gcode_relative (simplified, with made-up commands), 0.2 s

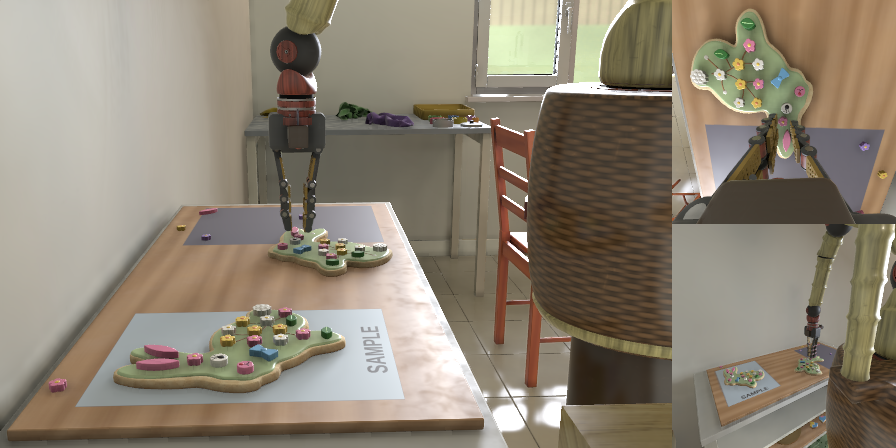R 579 29 61, 1 0 -100, 89 45 1, 20. Base. Camera 118 1092 353, 33 -91 -25, -94 -34 -1

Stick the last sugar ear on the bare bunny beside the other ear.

G91 G1 X18.0 Y-11.6 Z5.1 A-0.1 B-0.1 C-4.3 S23.5
